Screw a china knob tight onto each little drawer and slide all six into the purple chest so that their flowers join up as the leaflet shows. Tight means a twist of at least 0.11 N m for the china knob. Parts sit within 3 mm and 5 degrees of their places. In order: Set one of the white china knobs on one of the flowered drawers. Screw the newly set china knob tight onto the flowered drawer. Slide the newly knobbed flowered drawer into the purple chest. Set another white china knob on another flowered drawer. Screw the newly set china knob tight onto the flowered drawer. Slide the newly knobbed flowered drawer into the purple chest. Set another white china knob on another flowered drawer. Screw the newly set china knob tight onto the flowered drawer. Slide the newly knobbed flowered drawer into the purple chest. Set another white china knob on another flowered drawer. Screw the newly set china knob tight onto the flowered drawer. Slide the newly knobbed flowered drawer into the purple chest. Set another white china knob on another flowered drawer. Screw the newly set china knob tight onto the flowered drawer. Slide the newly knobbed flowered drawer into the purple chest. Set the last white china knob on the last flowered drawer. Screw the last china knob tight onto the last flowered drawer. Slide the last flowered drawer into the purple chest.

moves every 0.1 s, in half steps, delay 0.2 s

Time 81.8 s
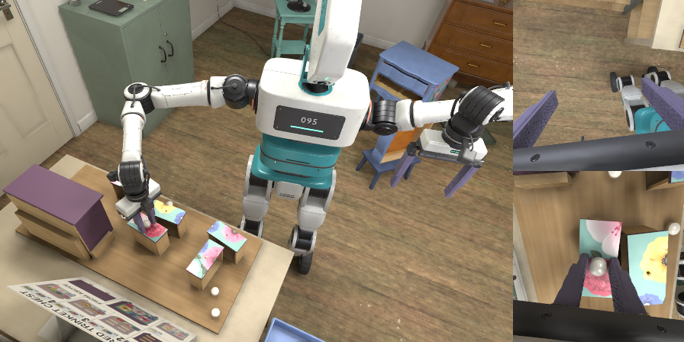C549 R429748397500600500555500583032e419677472 L617664384500600500401500516128e672625427

R500496500500402500500
R500496500500394500500
R500498500500394500500
R500498500500394500500
R500496500500398500500
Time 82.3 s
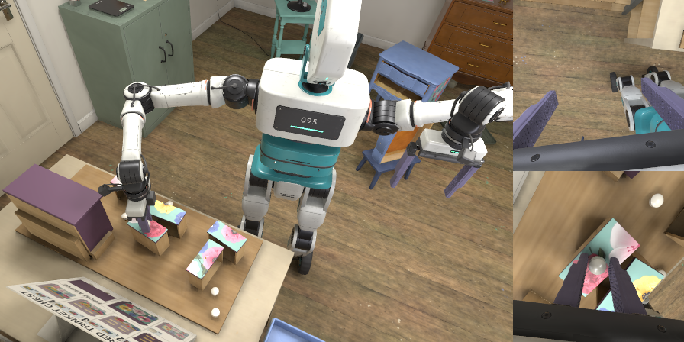C549 R429747397500600500474500596032e419676472 L617664384500600500401500516128e672625427

R500498500500418500500
R500500500500444500500
R500500500500470500500
hold
hold
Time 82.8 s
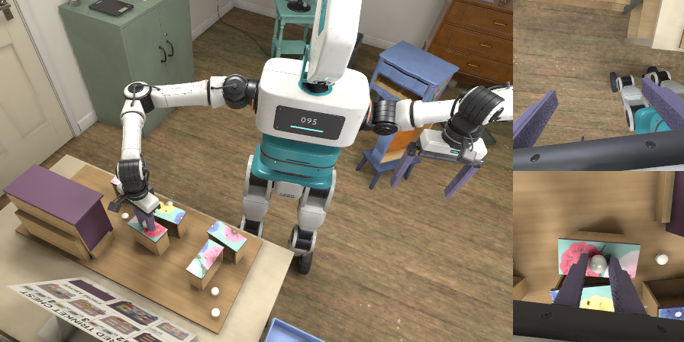C549 R429746397500600500415500553032e418676472 L617664384500600500401500516128e672625427

R500500500500502500468
hold
hold
hold
hold
hold
